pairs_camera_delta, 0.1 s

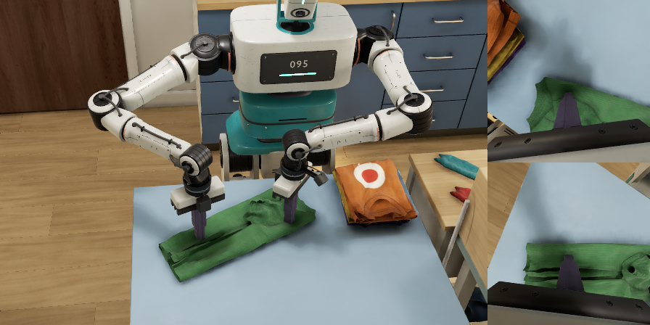R -117 187 1594, -2 75 66, 89 -30 36, 0. L 124 151 1649, -1 75 66, -53 55 -64, 0. Base. Camera 2037, 2 -75 -66

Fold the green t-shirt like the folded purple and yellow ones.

R: position x=+0 y=-13 z=-13 rotation rx=-0.1 ry=+0.0 rz=+0.0 | L: position x=+0 y=+0 z=+0 | base forward=+0 left=+0 turn_left=+0.0
